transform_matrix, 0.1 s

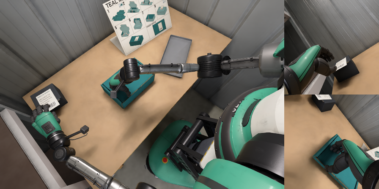R 489 90 895, -20 -4 -98, 96 19 -20, 60, tips 15 10 124, 22 84 125, 4 85 125, -12 85 122, -28 87 109. L 656 372 921, 79 -14 -60, -59 10 -80, 24, tips 15 -27 124, 21 -67 125, 4 -66 125, -12 -67 122, -27 -69 109. Base. Camera 213 249 1504, 29 -32 -90, -75 -66 -1
right matrix: -0.195 0.961 -0.197 0.489 0.981 0.191 -0.037 0.090 0.002 -0.201 -0.980 0.895; gripper: 0.060; thumb: 0.015 0.010 0.124; index: 0.022 0.084 0.125; middle: 0.004 0.085 0.125; ring: -0.012 0.085 0.122; little: -0.028 0.087 0.109
left matrix: -0.172 -0.593 0.786 0.656 -0.985 0.100 -0.140 0.372 0.004 -0.799 -0.602 0.921; gripper: 0.024; thumb: 0.015 -0.027 0.124; index: 0.021 -0.067 0.125; middle: 0.004 -0.066 0.125; ring: -0.012 -0.067 0.122; little: -0.027 -0.069 0.109
base: 0.000 0.000 0.000

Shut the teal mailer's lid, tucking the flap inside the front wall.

right matrix: -0.194 0.957 -0.217 0.487 0.981 0.188 -0.045 0.089 -0.002 -0.221 -0.975 0.888; gripper: 0.062; index: 0.022 0.089 0.126; middle: 0.004 0.085 0.127; little: -0.027 0.087 0.109
left matrix: -0.172 -0.594 0.786 0.656 -0.985 0.100 -0.140 0.372 0.004 -0.799 -0.602 0.920; thumb: 0.015 -0.028 0.124; index: 0.021 -0.066 0.125; middle: 0.004 -0.067 0.125
